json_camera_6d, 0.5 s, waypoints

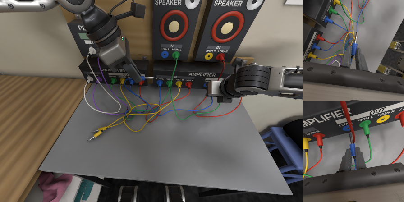R 254 -28 495, 5 11 99, 100 7 -6, 12. L -43 -74 349, 41 54 73, 17 74 -65, 12. Base. Head 0 49. Camera 1244, 0 -66 -75
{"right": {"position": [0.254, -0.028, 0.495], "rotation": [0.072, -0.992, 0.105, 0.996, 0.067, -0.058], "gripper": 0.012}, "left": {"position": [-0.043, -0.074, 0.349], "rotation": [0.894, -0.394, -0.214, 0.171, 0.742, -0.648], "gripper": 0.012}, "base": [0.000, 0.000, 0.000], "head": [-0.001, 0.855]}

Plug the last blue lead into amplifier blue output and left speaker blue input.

{"right": {"position": [0.254, -0.028, 0.495], "rotation": [0.071, -0.992, 0.106, 0.996, 0.065, -0.056], "gripper": 0.000}, "left": {"position": [-0.002, -0.105, 0.361], "rotation": [0.604, -0.785, 0.134, 0.748, 0.502, -0.435], "gripper": 0.000}, "base": [0.000, 0.000, 0.000], "head": [-0.001, 0.854]}
